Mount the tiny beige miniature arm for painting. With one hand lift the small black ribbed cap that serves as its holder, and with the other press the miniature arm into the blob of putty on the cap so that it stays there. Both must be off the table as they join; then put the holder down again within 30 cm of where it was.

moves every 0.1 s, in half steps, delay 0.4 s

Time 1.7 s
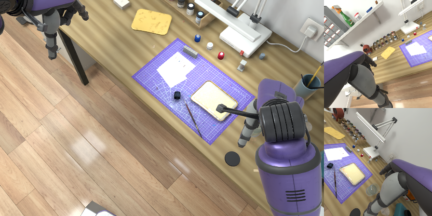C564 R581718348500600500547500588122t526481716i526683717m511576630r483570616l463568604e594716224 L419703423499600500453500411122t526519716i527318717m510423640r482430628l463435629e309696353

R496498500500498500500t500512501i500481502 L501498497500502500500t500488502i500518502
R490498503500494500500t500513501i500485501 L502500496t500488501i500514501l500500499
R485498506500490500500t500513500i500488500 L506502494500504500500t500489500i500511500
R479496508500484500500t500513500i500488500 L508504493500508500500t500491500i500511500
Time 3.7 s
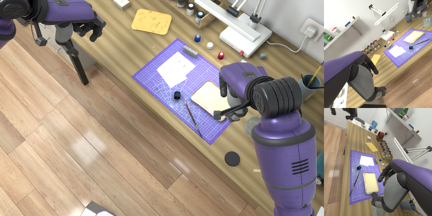C564 R558719361502600496485505599029t528542703i529617698m511576630r483570616l463568604e590710235 L433713418499600500424499435034t527465714i529385698m511424630r483430616l463432605e313700352

R466512520501474502500t501502496i500498500 L524514490501518497500t500494500
R467518522502474499500t501505499i501494498m500500496r500500496l500501497 L524516490501518497500t500503501
R469518523502474499500t500499499i500499499m500501500r500500499l500500499 L524514490499518498500t501498500
R468518521501474502500t500504497i500497499m500500498r500500498l500500498 L525514492499516498500
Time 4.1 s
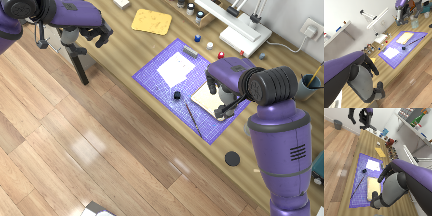C564 R550721366503600495463506593025t528545700i529616698m511576630r483571616l463568604e586707242 L439717416499600500414499449016t529450696i530390698m511424630r483430616l463432605e316702352

R468520521501474502500t500500499i499503501m500500502r500500502l500499502 L526514494501516497500t500496499
R469524523502474499500 L527516491502518499500
R470524524502474499500 L525514492502518499500
R469526523503474501500 L525512492501518497500
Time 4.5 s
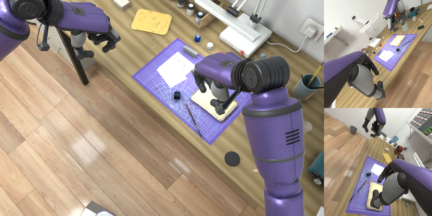C564 R544725371504600494447507584020t529548697i530612697m511576628r483570614l463569602e583705246 L444721415499600500408499460015t529448696i530391698m511424630r483430616l463432605e319703353

R469530523502474499500 L526514494499518498500
R470530524502474499500 L528516493499518498500
R470528524502476499500 L528516493500518500500
R471530522502476499500 L525514492502518499500
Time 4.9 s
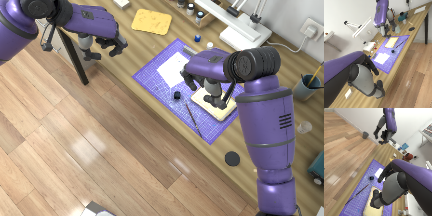C564 R538730376506600494430508571021t529549696i529615698m511576629r483570616l462568604e578702253 L450724413499600500404499473011t529445696i530391698m511424630r483430616l463432605e324704354

R471530522502474499500 L526510494502516499500
R472530523503474498500 L525512492501516497500
R470530524503474498500 L524514493501514497500
R471528522502476499500 L519512493499512498500
